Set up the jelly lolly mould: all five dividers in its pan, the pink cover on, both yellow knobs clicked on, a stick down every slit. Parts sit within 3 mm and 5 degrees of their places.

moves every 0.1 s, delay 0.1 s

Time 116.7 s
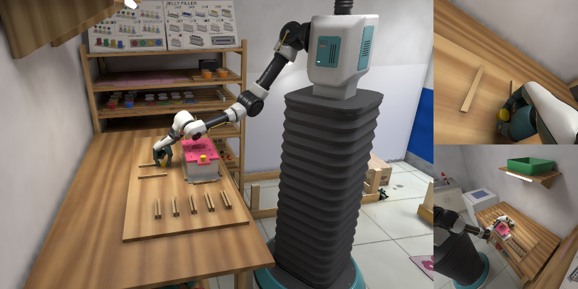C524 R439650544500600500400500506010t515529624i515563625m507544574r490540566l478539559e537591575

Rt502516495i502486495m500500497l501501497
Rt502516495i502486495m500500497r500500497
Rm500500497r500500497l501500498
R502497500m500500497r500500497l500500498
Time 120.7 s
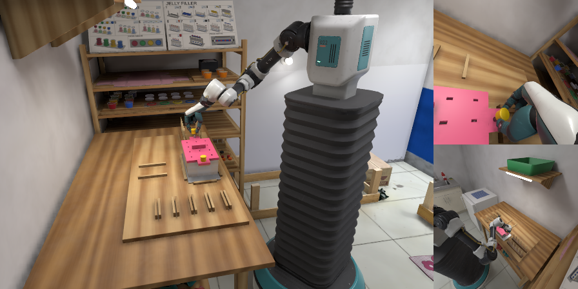C524 R472622577500600500405500532007t516532624i516562625m507545563r490543556l479541552e547572633

hold
Rt502514496l501499501
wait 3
R501500499501500502500
R502502499503500504500
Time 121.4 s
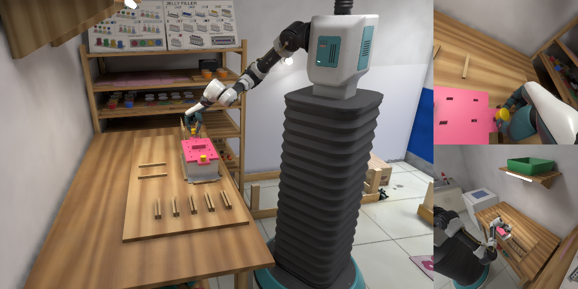C524 R472622577500600500405500532007t516532624i516562625m507545563r490543556l479540553e547572633

R504504499504500504500
R503504499503500503500
R502504499
R500505499
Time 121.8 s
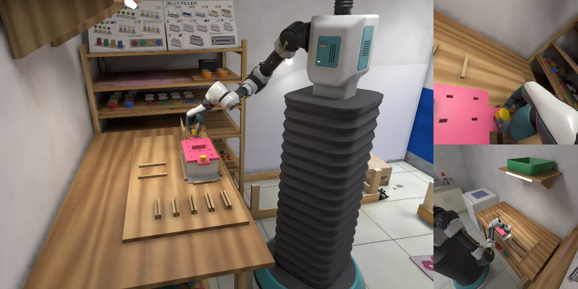C524 R473624577496600503405495532007t516532624i516562625m507545563r490543556l479540553e551578629

R500505499
R500505498
R500504498
R500504499
